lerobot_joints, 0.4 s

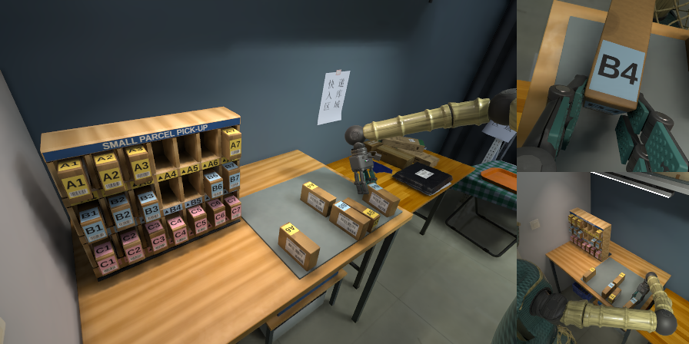R joints 102 75 54 94 -67 -92 -142, 549 -565 59, -50 22 -84, 41 91 0, 42. Torso joints 704. Base. Camera 393 433 649, 51 -69 -51, -79 -61 4
{"j1.pos": 102.4, "j2.pos": 74.9, "j3.pos": 54.3, "j4.pos": 94.1, "j5.pos": -66.8, "j6.pos": -92.1, "j7.pos": -142.0, "grip.pos": 38, "t1.pos": 703.8, "forward.pos": 0.0, "left.pos": 0.0, "turn_left.pos": 0.0}

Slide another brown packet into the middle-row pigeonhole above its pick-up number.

{"j1.pos": 103.9, "j2.pos": 76.3, "j3.pos": 57.3, "j4.pos": 95.9, "j5.pos": -65.5, "j6.pos": -94.9, "j7.pos": -137.3, "grip.pos": 34, "t1.pos": 703.7, "forward.pos": -0.1, "left.pos": 0.0, "turn_left.pos": 0.0}
